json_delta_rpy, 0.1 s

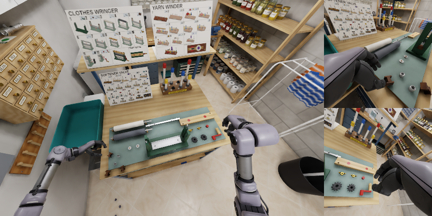R 490 -356 291, 5 -2 -100, 99 -14 5, 16, tips 15 31 124, 22 63 125, 5 62 125, -11 40 66, -27 38 59. L 417 412 73, -16 -63 -76, -97 25 0, 38, tips 15 -21 124, 23 -74 125, 5 -73 126, -11 -40 66, -27 -37 59. Base. Head 0 55. Camera 232 0 852, 57 0 -82, 0 -100 0

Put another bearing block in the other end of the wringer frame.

{"left": {"position": {"x": -3.6, "y": 0.5, "z": -1.1}, "rotation": {"roll": 0.4, "pitch": 0.1, "yaw": -2.2}}}
